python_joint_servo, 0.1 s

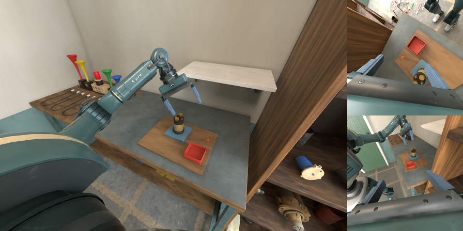R joints 32 56 4 114 -58 87 -39, 384 -227 356, 13 89 -43, 99 -11 7, 110. L joints 61 49 -34 88 -85 101 -120, 508 258 250, 8 -53 -84, -43 74 -51, 110. Torso joints 446. Base. Head 34 36. Camera 102 48 537, 67 45 -59, 55 -83 0
right.servo_j([0.554, 0.985, 0.074, 1.993, -1.010, 1.525, -0.686])
right.gripper.move(0.110)
left.servo_j([1.061, 0.856, -0.593, 1.536, -1.485, 1.754, -2.094])
left.gripper.move(0.110)
torso.move(0.446)
base.move(0.000, 0.000, 0.000)
head.move(0.586, 0.632)

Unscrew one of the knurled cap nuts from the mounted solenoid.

right.servo_j([0.552, 0.984, 0.075, 1.993, -1.010, 1.525, -0.687])
left.servo_j([1.184, 0.841, -0.780, 1.476, -1.546, 1.766, -2.260])
